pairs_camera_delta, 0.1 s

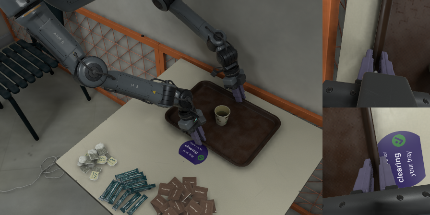R 155 129 1347, 40 79 47, -66 60 -45, 16. L 347 -43 1482, 38 81 46, -66 58 -48, 16. Base. Camera 1879, -7 -66 -75

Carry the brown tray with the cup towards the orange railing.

R: position x=+0 y=+0 z=+1 rotation rx=-0.4 ry=-0.2 rz=+0.0 grip=-16 | L: position x=-1 y=+0 z=+1 rotation rx=+0.4 ry=+0.2 rz=-0.2 grip=-16
